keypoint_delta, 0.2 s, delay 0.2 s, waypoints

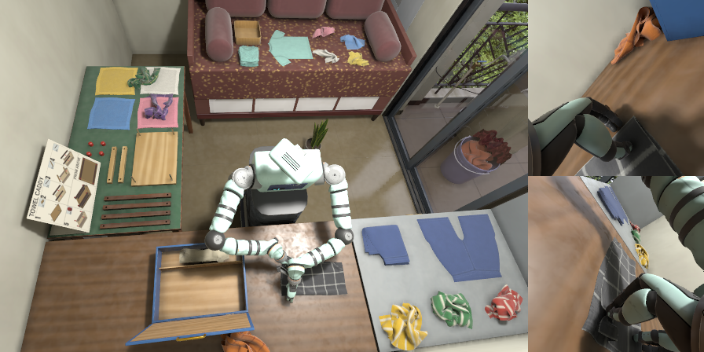R 274 1556 268, 3 97 -24, 96 -10 -27, 0, tips 9 37 104, 15 40 105, 2 41 105. L 269 1566 141, 0 100 -1, 0 1 100, 28, tips 13 -19 104, 18 -60 105, 3 -60 105. Base. Camera 1580, 8 89 45, 100 -9 0

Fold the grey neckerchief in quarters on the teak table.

R501501500t505515494i501490496m501496498 L500502500499500495499500504t500501500i500500500m500500500 B500500500
